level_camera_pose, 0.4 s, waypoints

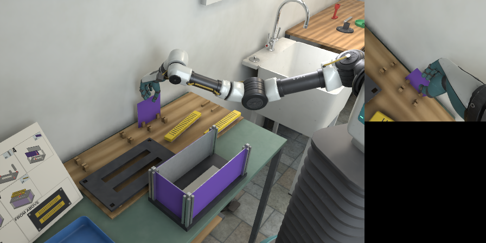R -106 718 1123, -5 100 2, -90 -6 44, 20, tips 15 29 124, 21 64 126, 4 64 125, -12 65 122, -28 67 109. Base. Camera 1742, 2 60 80, 100 -4 0
R473679531495600502410494544020t500500500i500500500m500500500r500500500l500500500 B500500500

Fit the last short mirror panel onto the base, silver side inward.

R471681541495600503416494555020
